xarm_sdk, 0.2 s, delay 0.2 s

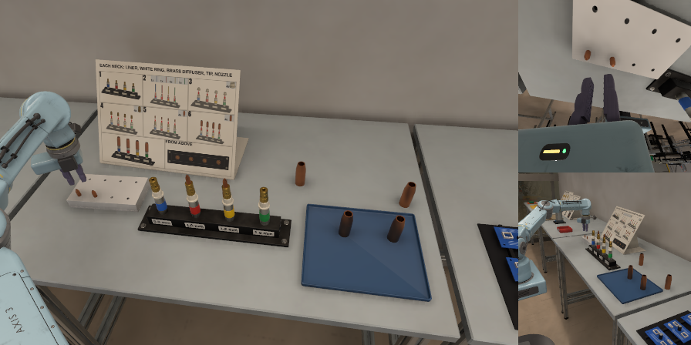R 646 330 101, 0 0 -100, 43 -90 0, 17. Base. Camera 48 -173 717, 71 6 -70, 6 -100 -3
arm.set_servo_cartesian([645.9, 330.4, 101.5, -179.9, 0.2, 25.6])
arm.set_gripper_position(197)
base.move(0.0, 0.0, 0.0)

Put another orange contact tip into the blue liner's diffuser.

arm.set_servo_cartesian([651.5, 355.6, 82.1, -179.8, 0.1, 30.1])
base.move(0.0, -0.1, 0.0)
